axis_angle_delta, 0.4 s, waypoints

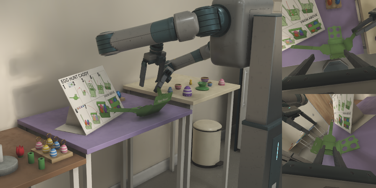R 608 -94 125, -37 86 -34, 69 1 -73, 33. L 504 88 215, 24 -5 -97, -1 -100 5, 128. Base. Camera -779 1526 661, 66 -70 -26, -73 -69 0

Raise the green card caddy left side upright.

right position: -2.6 3.2 1.5; rotation: -0.46 -0.84 0.29 29.0; gripper: 2.4
left position: -0.1 0.0 -0.1; rotation: 0.44 0.23 -0.87 0.1
base: 0.0 0.0 0.0
